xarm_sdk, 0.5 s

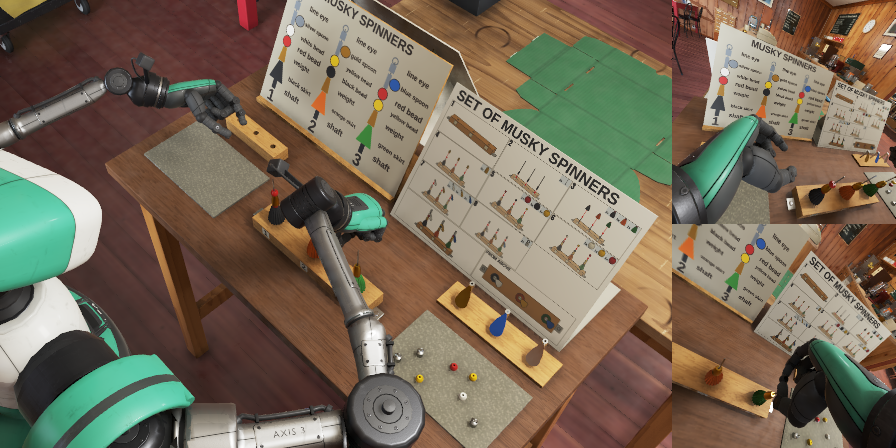R 527 -83 165, 0 0 -100, 100 -7 0, 2, tips 18 34 106, 18 58 108, 6 44 65, -10 42 57, -22 41 52. L 542 257 178, 12 -85 -51, -99 -13 -1, 14, tips 15 -27 124, 15 -68 126, 6 -43 74, -10 -40 66, -21 -39 60. Base. Camera -10 -590 1181, 42 43 -80, 72 -69 1
right.set_servo_cartesian([527.3, -82.9, 164.6, -179.9, 0.0, 85.8])
right.set_gripper_position(19)
right.move_thumb(18.0, 33.9, 106.1)
right.move_index(18.3, 57.8, 108.0)
right.move_middle(6.5, 44.3, 64.6)
right.move_ring(-10.0, 42.2, 57.0)
right.move_little(-21.9, 41.5, 52.0)
left.set_servo_cartesian([541.7, 257.0, 177.8, -179.3, -59.7, -82.9])
left.set_gripper_position(125)
left.move_thumb(14.7, -26.5, 124.2)
left.move_index(15.0, -67.8, 125.6)
left.move_middle(6.3, -43.4, 74.4)
left.move_ring(-9.9, -39.9, 65.7)
left.move_little(-21.3, -38.9, 59.7)
base.move(0.0, 0.0, 0.0)

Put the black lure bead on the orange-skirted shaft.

right.set_servo_cartesian([523.4, -7.3, 160.5, -180.0, 0.0, 90.4])
right.set_gripper_position(4)
right.move_thumb(17.5, 37.7, 104.1)
right.move_index(19.4, 54.1, 106.3)
right.move_middle(6.5, 44.4, 64.5)
right.move_ring(-10.0, 42.4, 56.7)
right.move_little(-21.5, 41.5, 52.0)
left.set_servo_cartesian([541.6, 257.0, 177.9, -179.2, -59.7, -83.0])
left.set_gripper_position(124)
left.move_thumb(14.8, -26.5, 124.3)
left.move_index(14.6, -66.8, 125.5)
left.move_middle(6.2, -43.4, 74.1)
left.move_ring(-10.0, -40.0, 65.5)
left.move_little(-21.4, -39.3, 59.3)
base.move(0.0, 0.1, 0.0)
